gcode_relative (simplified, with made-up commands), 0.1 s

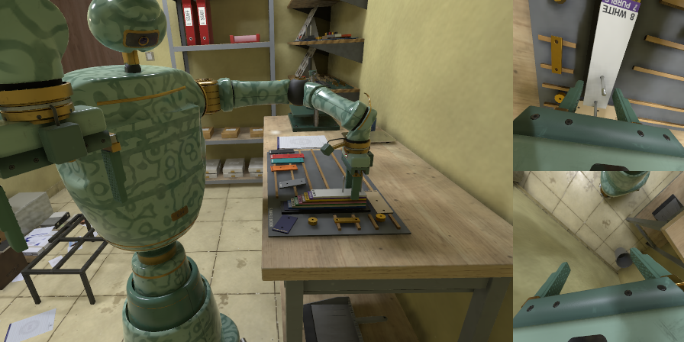R 386 -334 283, 0 0 -100, 0 100 0, 110. L 536 310 64, -1 0 -100, -53 85 1, 54. Base. Camera 753 -461 463, -53 75 -40, 82 56 -5

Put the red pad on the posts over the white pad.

T2 G91 G1 X-0.4 Y-0.7 Z6.4
